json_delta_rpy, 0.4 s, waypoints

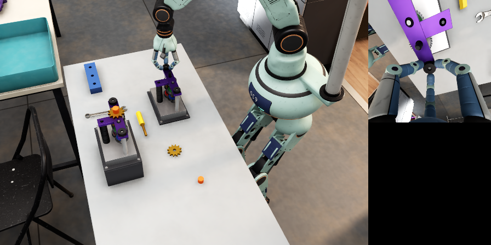R 374 -234 156, 0 0 -100, 47 -89 0, 28, tips 0 -22 146, 20 9 146, -17 13 146. Base. Camera 899 843 1147, -33 -58 -75, -87 49 1

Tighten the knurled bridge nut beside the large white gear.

{"arm": {"position": {"x": -0.3, "y": -0.1, "z": 0.0}, "rotation": {"roll": 0.0, "pitch": 0.0, "yaw": 49.3}, "grip": 0.23, "thumb": {"thumb_x": 0.0, "thumb_y": -0.2, "thumb_z": 0.5}, "index": {"index_x": -0.8, "index_y": 2.3, "index_z": 0.4}, "middle": {"middle_x": -1.5, "middle_y": -1.2, "middle_z": 0.4}}, "base": {"forward": -0.1, "left": 0.0, "turn_left": 0.0}}
